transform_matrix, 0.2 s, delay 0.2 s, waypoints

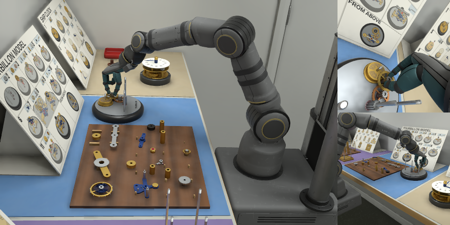R 519 -245 912, 3 4 -100, 88 -48 1, 5, tips 13 25 104, 14 48 106, 5 37 57. Base. Camera 426 936 1477, -8 -88 -47, -100 6 6
matrix: 0.483 0.875 0.029 0.519 0.875 -0.483 0.035 -0.245 0.045 0.009 -0.999 0.912; gripper: 0.005; thumb: 0.013 0.025 0.104; index: 0.014 0.048 0.106; middle: 0.005 0.037 0.057
base: 0.000 0.000 0.000

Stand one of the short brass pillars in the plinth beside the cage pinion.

matrix: 0.478 0.878 0.024 0.518 0.877 -0.478 0.045 -0.235 0.051 -0.001 -0.999 0.958; gripper: 0.012; thumb: 0.013 0.023 0.104; index: 0.013 0.055 0.106; middle: 0.005 0.037 0.059
base: 0.001 0.001 0.001
